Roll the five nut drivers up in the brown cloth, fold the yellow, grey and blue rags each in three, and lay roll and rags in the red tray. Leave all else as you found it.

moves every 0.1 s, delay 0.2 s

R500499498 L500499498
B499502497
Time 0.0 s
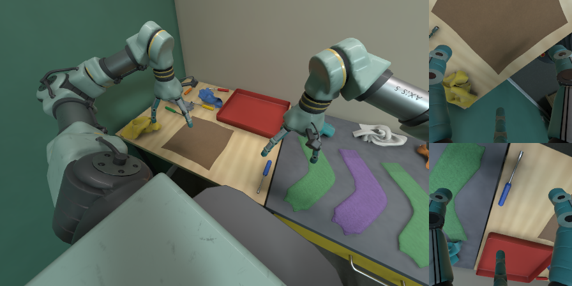C550 R558589322500600500423500564142t500418647i571541647m429541647e603542270 L462590361500600500577500437142t500582647i571459647m429459647e400554337

B496508488
B491517476
L497499499 B487527464
B484535454
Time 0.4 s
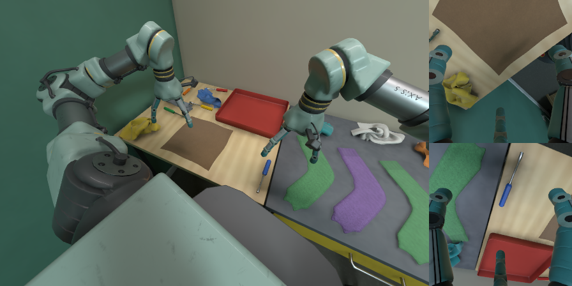C550 R557589322500600500423500564142t500418647i571541647m429541647e602542271 L462590362500600499577500436142t500582647i571459647m429459647e399554337

B481543443
B478549434
B476555427
B475558422
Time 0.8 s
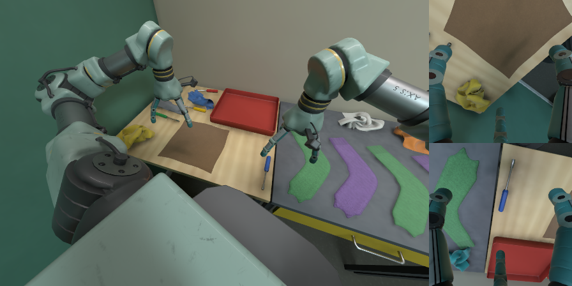C550 R557589319500600500425500566142t500418647i571541647m429541647e602542268 L462590361500600500575500434142t500582647i571459647m429459647e399554336

B474561419
B474562417
B474562417
B475560420
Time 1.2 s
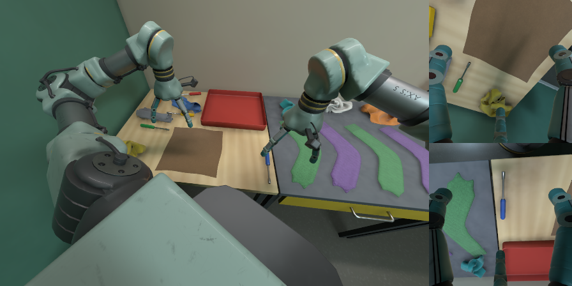C550 R558589321500600500425500566142t500418647i571541647m429541647e604542270 L463591363500600500575500434142t500582647i571459647m429459647e401555337

B476557424
B477552430
B479546438
B482539447
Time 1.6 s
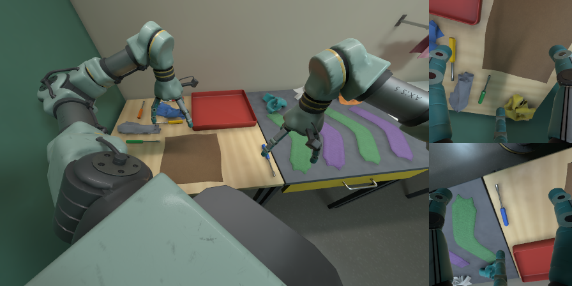C551 R558591320500600500424500565142t500418647i571541647m429541647e605544269 L463592361500600499576500435142t500582647i571459647m429459647e401556335

B486531458
B489523469
B493514481
hold
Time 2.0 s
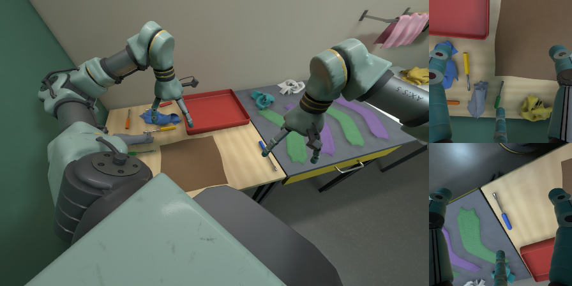C551 R556591318500600500423500564142t500418647i571541647m429541647e603544267 L460592357500600499577500436142t500582647i571459647m429459647e399556332

hold
hold
hold
hold
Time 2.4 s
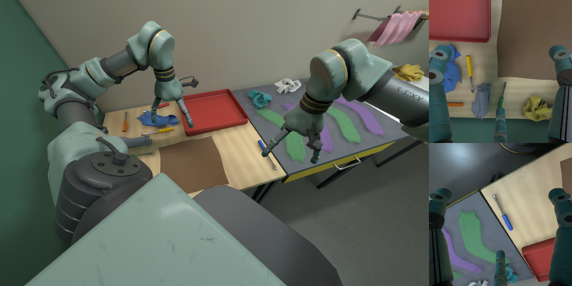C550 R559589320500600500423500564142t500418647i571541647m429541647e605542267 L463590359500600499577500436142t500582647i571459647m429459647e402554335

hold
hold
hold
hold
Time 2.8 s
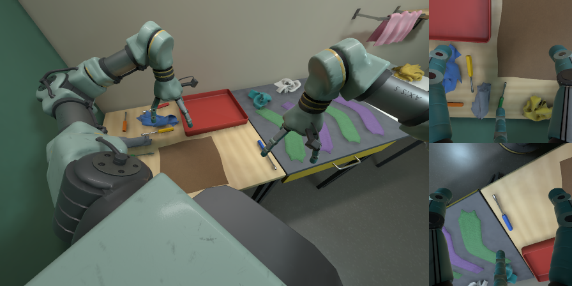C550 R558589320500600500423500564142t500418647i571541647m429541647e604542268 L462590359500600499577500436142t500582647i571459647m429459647e401554335

hold
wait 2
R500495498e499497501 L499495498e501498501
R500488498e499490501 L500488498e501491501
R500479498e499480501 L500479498e502482501
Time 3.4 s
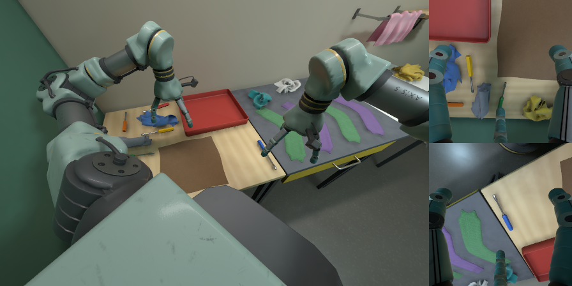C550 R558589320500600500423500564142t500418647i571541647m429541647e604542268 L462590359500600499577500436142t500582647i571459647m429459647e401554335

R500472499e498474501 L500472499e502476502
R500470499e498473501 L500470499e503477503
R500473498e498476501 L500473499e503480503
R500480498e499481501 L500480498e502483502
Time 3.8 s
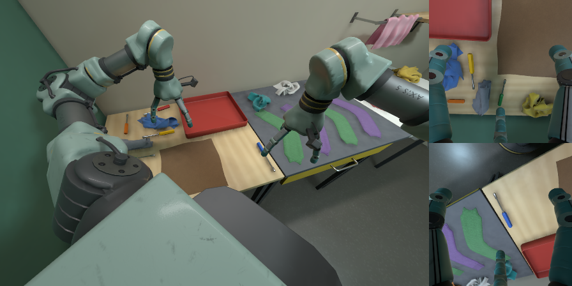C551 R556587320500600500423500563142t500418647i571541647m429541647e602540268 L459588359500600499577500437142t500582647i571459647m429459647e398553334

Re500489501 L500489498e500486500
R501496499
hold
hold
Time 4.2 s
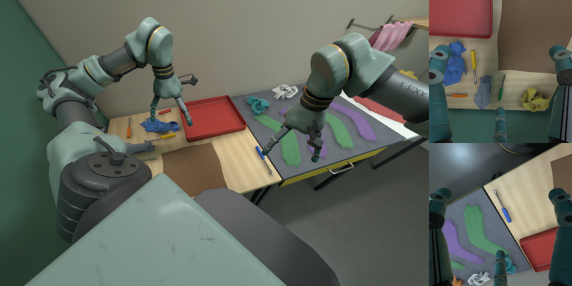C550 R558587320500600500422500563142t500418647i571541647m429541647e605541268 L462589359500600499578500437142t500582647i571459647m429459647e401554334

hold
hold
L496499501500499500500t500495500i495503500m504503500
L492501505500497500500t500488500i489506500m511506500
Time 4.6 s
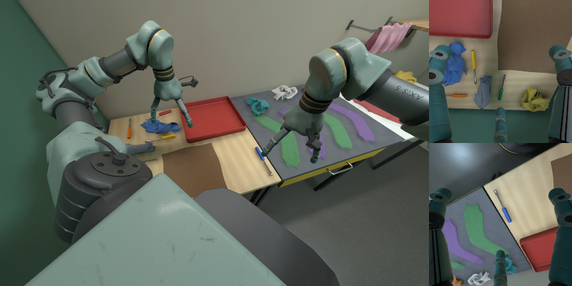C551 R557590321500600500422500563142t500418647i571541647m429541647e603543270 L460592359500600499578500437142t500582647i571459647m429459647e399555334

L485504511500494500500t500488500i490506500m510506500
L480507516501492500500t500490500i491505500m509505500
L475508520501490500500t500494500i491506500m509505500
L473509522501489500500t500495500i490506500m510505500
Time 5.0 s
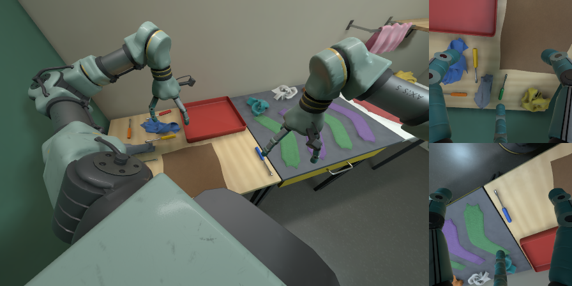C551 R557590321500600500422500563142t500418647i571541647m429541647e603543270 L457593362500600499581500441124t500570647i561465647m439465647e397554333

L471509523500489500500t500495500i490505500m510505500
L471510524500489500500t500494500i490505500m510506500
L471510524501489500500t500493500i490506500m510506500
L472510524501489500500t500492500i490506500m510506500
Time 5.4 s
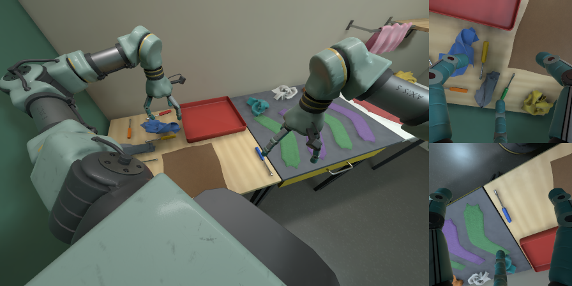C551 R557590321500600500422500563142t500418647i571541647m429541647e603543270 L447597371500600499588500452103t500563647i550471647m450471647e393547328

L472509523501488500500t500491500i490506500m510506500
L472509522500488500500t500491500i490506500m510506500
L471510521501488501500t500491500i489506500m511506500
L470511521501489501500t500490500i495503500m505503500
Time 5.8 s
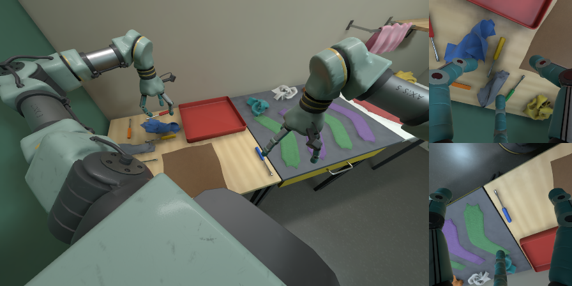C551 R557590321500600500422500563142t500418647i571541647m429541647e603543270 L437601380500600499594499465078t500553647i538478647m462478647e391545326

L469512518501489501500t500488500i495503500m505503500
L468512516500489500500t500488500m503502500
L467513513501488500500t500497499i495503499m505503499
L466514511501488500500t500489497i484510494m517510494
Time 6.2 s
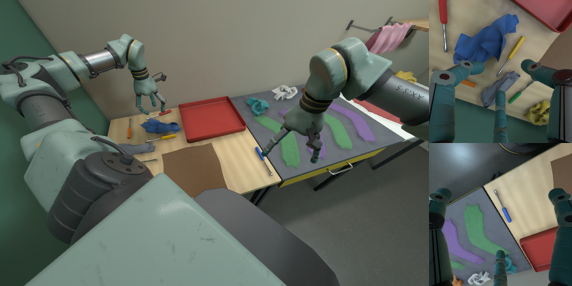C551 R557590321500600500422500563142t500418647i571541647m429541647e603543269 L426605388500600500598500479058t500540647i530482647m470482647e391545326

L465515507501488500500t500496499i496502499m504502499
L465515505501489500500t500488497i490506496m510506496
L465515502500489500500t500501502i508495503m492495503
L466516499500489500500
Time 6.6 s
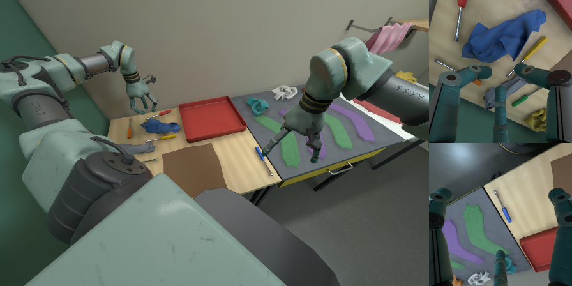C551 R557590321500600500422500563142t500418647i571541647m429541647e603543269 L414611392500600500600500494037t500531645i521488644m480488644e391544325

L466516496500489501500t500505502m491495503
L465516494501489501500
L465516493501490500500
L466517493501490500500
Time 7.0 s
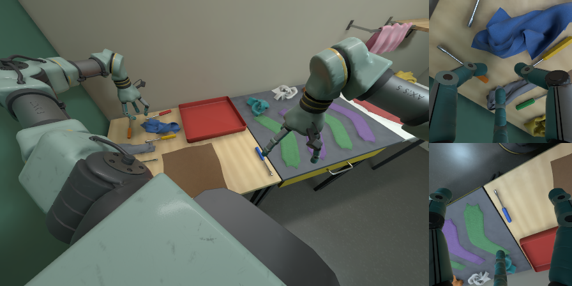C551 R557590321500600500422500563142t500418647i571541647m429541647e604543269 L401618392500600500600500508047t500532647i527484647m473484647e390543324

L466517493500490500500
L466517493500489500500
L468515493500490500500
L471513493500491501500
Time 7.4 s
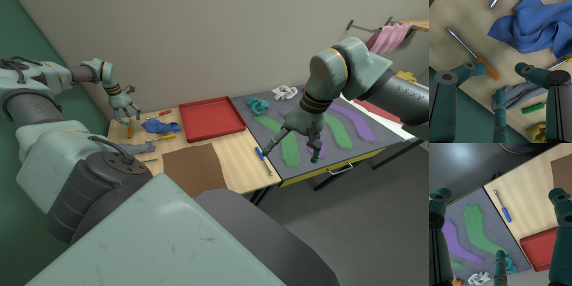C551 R557590321500600500422500563142t500418647i571541647m429541647e604543270 L389624390500600500598500521049t500533647i528484647m472484647e389542322

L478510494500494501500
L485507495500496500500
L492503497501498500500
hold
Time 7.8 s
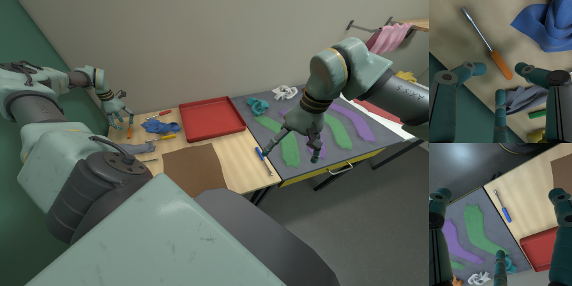C551 R557590321500600500422500563142t500418647i571541647m429541647e604543269 L379629388500600500595500531049t500533647i528484647m472484647e389544322

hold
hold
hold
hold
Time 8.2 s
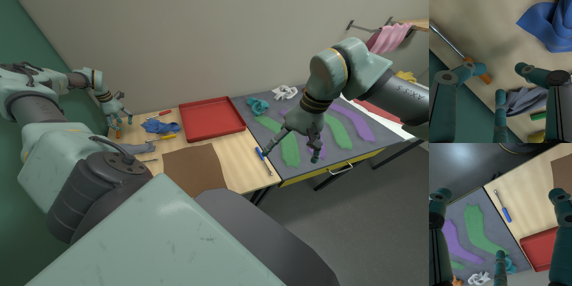C551 R557590321500600500422500563142t500418647i571541647m429541647e604543269 L377630388500600500595500532049t500533647i528484647m472484647e389544322

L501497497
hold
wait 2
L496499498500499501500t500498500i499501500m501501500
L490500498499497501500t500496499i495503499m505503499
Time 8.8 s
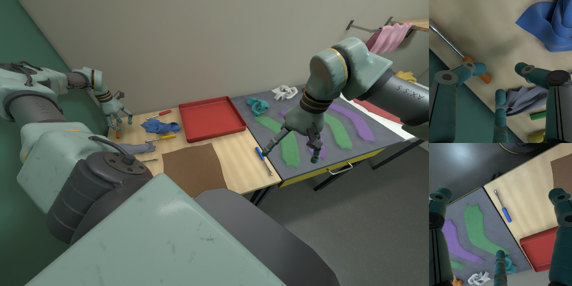C551 R557590321500600500422500563142t500418647i571541647m429541647e604543269 L378630387500600500595500532049t500533647i528484647m472484647e389544322

L483503499499495503500t500499500i499501500m501501500
L477505499499494503500
L474507499498494504500i502499500
L472508499498494504500
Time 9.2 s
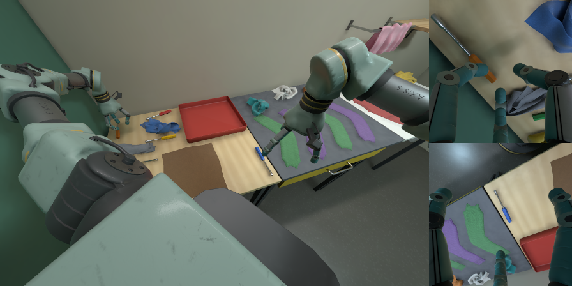C551 R557590321500600500422500563142t500418647i571541647m429541647e604543270 L373631388498600499593502535043t500530646i525486646m474485646e389545323

L477509499499495504500
L482510498499496503500
L489511498500497502500
L494513498500498502500
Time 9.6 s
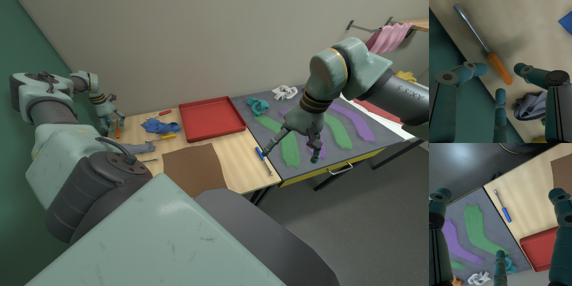C551 R557590321500600500422500563142t500418647i571541647m429541647e604543269 L364634388494600497591507542046t500531647i527485646m473485647e392551326

L497513498
L499513497
L499511497500500500500
L500510497
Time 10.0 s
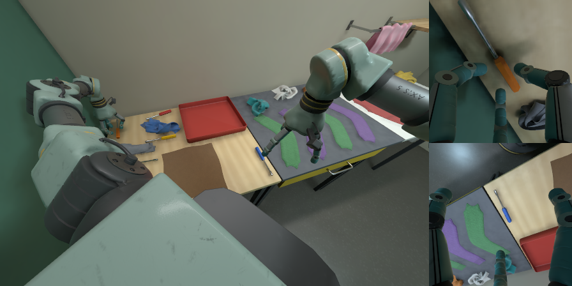C551 R557590321500600500422500563142t500418647i571541647m429541647e604543269 L361640388492600496589509544046t500531647i527485646m473485647e394556329

hold
hold
hold
hold
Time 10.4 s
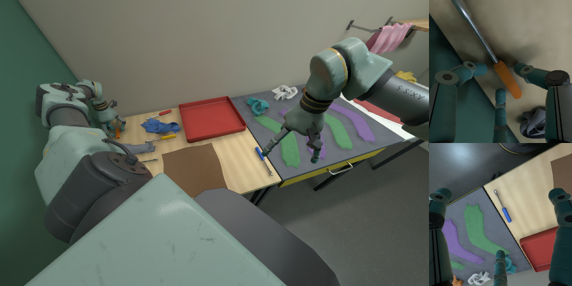C551 R557590321500600500422500563142t500418647i571541647m429541647e604543269 L361643387492600496589509544046t500531647i527485646m473485647e395560330

hold
hold
L501499497
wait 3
L502499495t500496500i497502500m504502500
L502500494t500488500i490506500m511506500
L502499494t500488500
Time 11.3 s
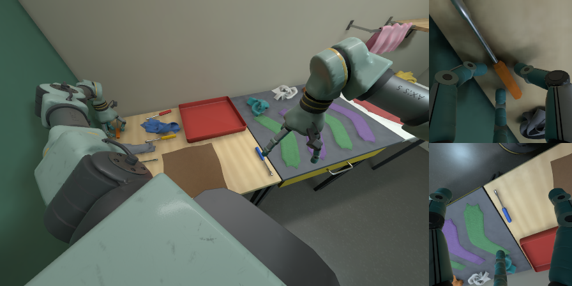C551 R557590321500600500422500563142t500418647i571541647m429541647e604543269 L361643387492600496589509544046t500531647i527485646m473485647e395559330

Lt500492500m504502500
L501498497t500496498i495503498m506504497
Lt500492496i490506495m511507494
Lt500488494i485509492m516510491
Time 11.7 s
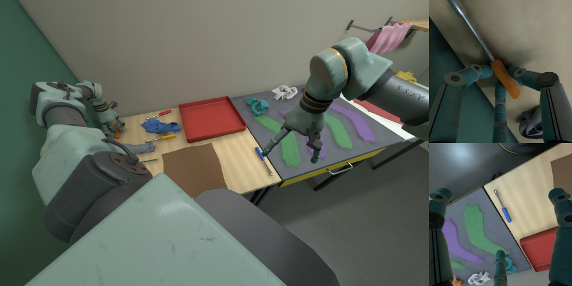C551 R557590321500600500422500563142t500418647i571541647m429541647e604543269 L362644386492600496589509544027t500521647i519489647m482489647e394558329

hold
Lt500487494i490507494m510508494
hold
hold
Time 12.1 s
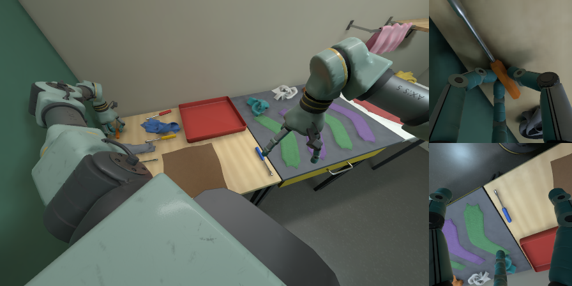C551 R557590321500600500422500563142t500418647i571541647m429541647e604543269 L362644386492600496589509544014t500520646i510492643m491491643e394558329

L501494498
L501489498
L502484498
L503483498
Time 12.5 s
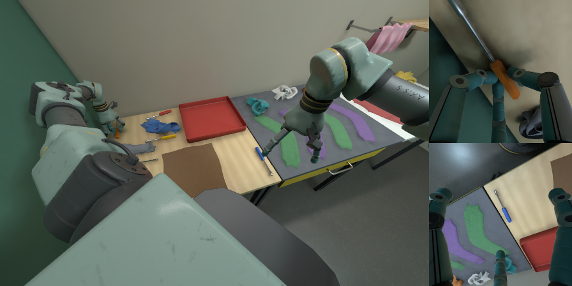C551 R557590321500600500422500563142t500418647i571541647m429541647e604543269 L362644386492600496589509544013t500519646i508491642m492491642e394558329

L505482498
L508483498501499499500
L514483498501497498500
L519482498501496498500
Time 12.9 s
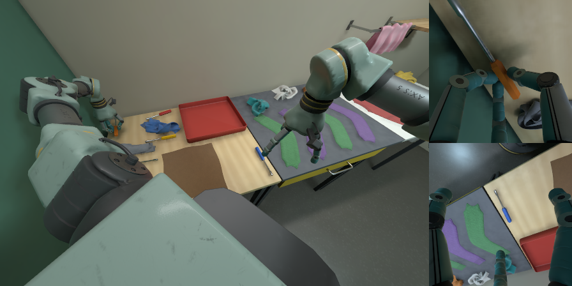C551 R557590321500600500422500563142t500418647i571541647m429541647e604543269 L362638387492600496589509544013t500519646i508491642m492491642e393554327

L527481499502495497500
L532481499502494496500
L534481499502494496500
L532483498502494496500
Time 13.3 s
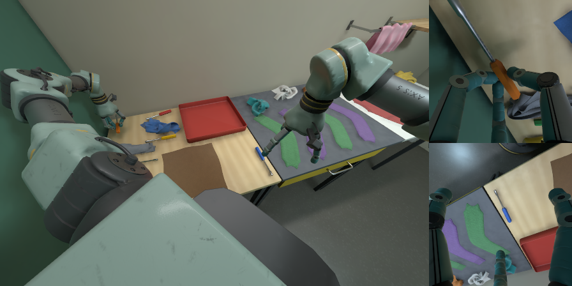C551 R557590321500600500422500563142t500418647i571541647m429541647e604543269 L369633387494600497588506548013t500519646i508491642m492491642e391547325

L525486498502496497500
L517490499501497498500
L509494499
L504497498500499499500
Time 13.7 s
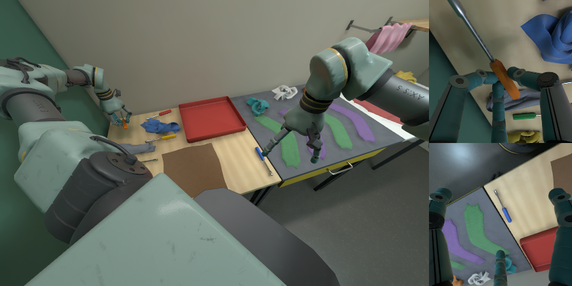C551 R557590321500600500422500563142t500418647i571541647m429541647e604543269 L380627387499600500584501554013t500519646i508491642m492491642e389541322

L501498498
hold
hold
hold
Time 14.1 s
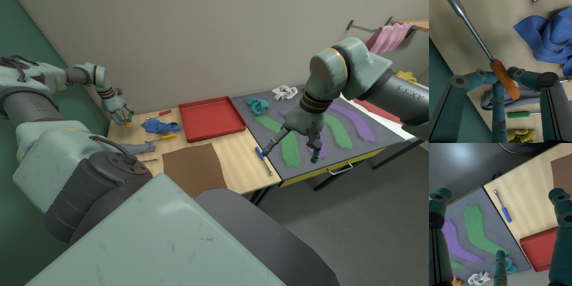C551 R557590321500600500422500563142t500418647i571541647m429541647e604543269 L382626387500600500583500555013t500519646i508491642m492491642e389540321

hold
L500498499
hold
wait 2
L505498499500498500500
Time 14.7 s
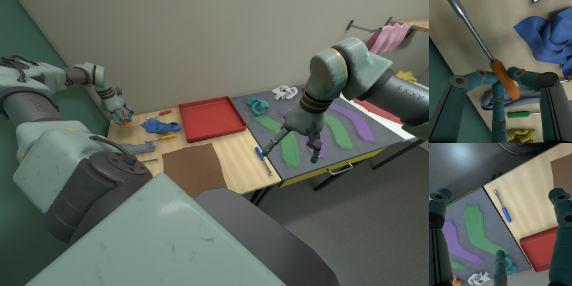C551 R557590321500600500422500563142t500418647i571541647m429541647e604543269 L382626388500600500583500555013t500519646i508491642m492491642e389541322

L510498500501496500500
L519497501501492500500
L527496502500488500500e501508502
L536495503500484500500e502510505
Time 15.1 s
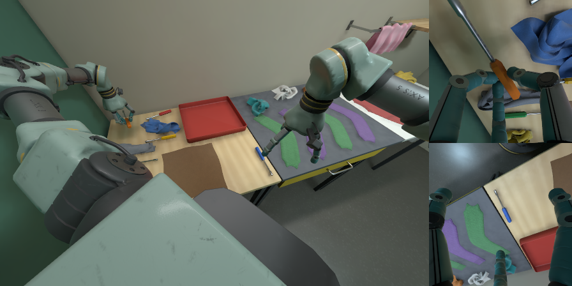C551 R557590321500600500422500563142t500418647i571541647m429541647e604543269 L384626388500600500582500558013t500519646i508491642m492491642e389541322

L543495504500482500500
L546495504500480500500
R500499498 L548495503500479500500
L548496501500479500500
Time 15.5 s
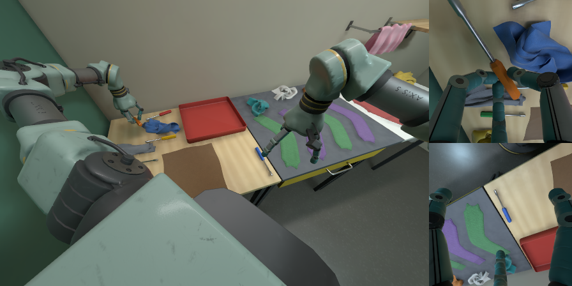C551 R557591321500600500422500563142t500418647i571541647m429541647e604543269 L397625390500600500569500573013t500519646i508491642m492491642e389543322

L548496498500479500500
L548497494500479500500
L548497489500479499500
L548498483500479499500
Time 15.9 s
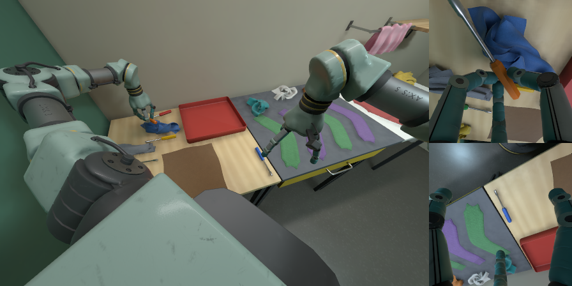C551 R557591321500600500422500563142t500418647i571541647m429541647e604543269 L414625391500600500547500588013t500519646i508491642m492491642e391547326

L547498478500479500500
L547499473500479500500
L546500469500479500500
L545501465500480499500
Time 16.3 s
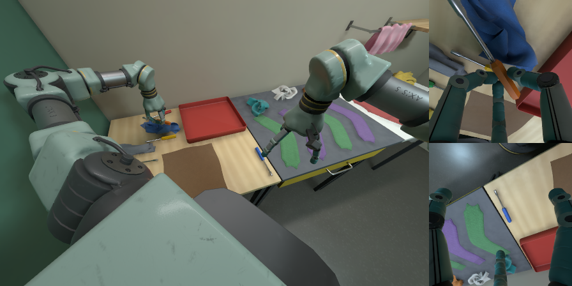C551 R557591321500600500422500563142t500418647i571541647m429541647e604543269 L432624385500600500523500597013t500519646i508491642m492491642e393550328

L544501463500480499500
L544502463500481499500
L543502463500481500500
L541503462500483500500
